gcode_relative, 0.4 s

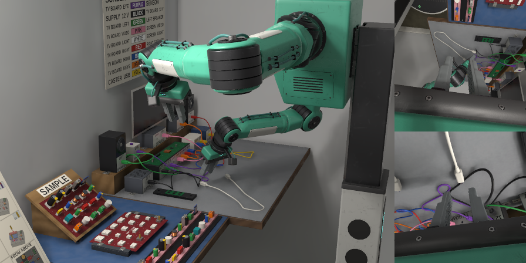R 447 -144 62, 44 -23 -87, 45 89 -1, 27. L 372 306 387, -5 -51 -86, 99 -10 0, 24. Base. Camera -227 1705 803, 34 -89 -29, -93 -36 1

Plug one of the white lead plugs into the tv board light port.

T1 G91 G1 X3.4 Y-2.1 Z-19.9 A0.5 B0.3 C2.1 S23.8
